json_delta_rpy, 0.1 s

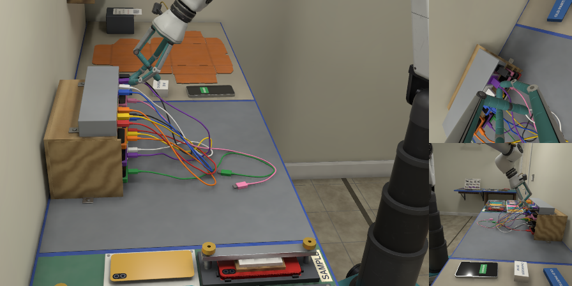R 610 -439 1032, 54 -22 -81, -76 30 -58, 33, tips 0 53 154, 8 1 200, -8 2 200. Base. Camera 1068 763 1596, -44 -74 -50, -87 48 5

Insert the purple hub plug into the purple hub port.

{"arm": {"grip": 0.24}}
